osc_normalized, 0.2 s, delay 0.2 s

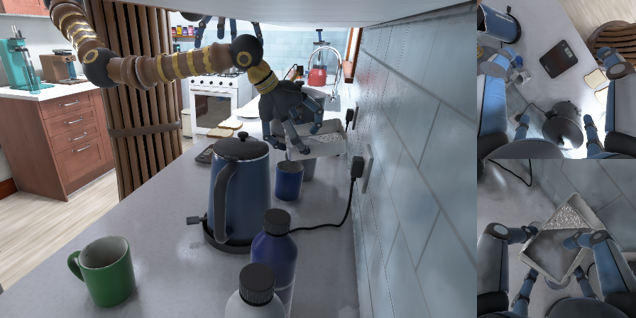R 794 318 168, 13 60 -79, 83 -50 -24, 105, tips 0 -62 178, 32 0 171, 0 63 179, -62 -1 179. L 442 246 402, 23 -13 -96, -60 -80 -3, 195, tips 0 110 179, 110 0 179, 0 -110 179, -110 0 179. Camera 1360 -172 434, -81 41 -43, 45 90 1

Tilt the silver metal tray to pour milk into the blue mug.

[0.009, 0.012, 0.008, 0.048, 0.011, 0.000, 0.07, 0.000, 0.000, 0.000, 0.000, 0.000, 0.000, 0.000, 0.000, 0.000, 0.000, 0.000, 0.000, 0.000, 0.000, 0.000, 0.000, 0.000, 0.000, -1.00, 0.000, 0.000, 0.000, 0.000, 0.000, 0.000, 0.000, 0.000, 0.000, 0.000, 0.000, 0.000]
